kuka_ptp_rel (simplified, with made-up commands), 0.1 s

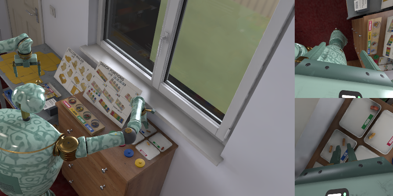R joints 104 56 -98 72 -145 107 55, 578 -517 1015, 11 -40 -91, -96 -29 1, 21. L joints 159 37 -102 96 -92 140 -133, 339 175 1331, 0 0 -100, 61 -79 0, 110. Torso joints 313. Base. Camera -742 -743 2404, 74 15 -65, 32 -93 16

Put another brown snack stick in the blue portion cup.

R: PTP_REL {A1 -1.46, A2 -0.19, A3 0.41, A4 -1.34, A5 0.41, A6 -1.84, A7 0.26}
R: GRIP(20.6)
L: PTP_REL {A1 0.05, A2 0.09, A3 0.01, A4 0.08, A5 0.01, A6 0.02, A7 0.01}
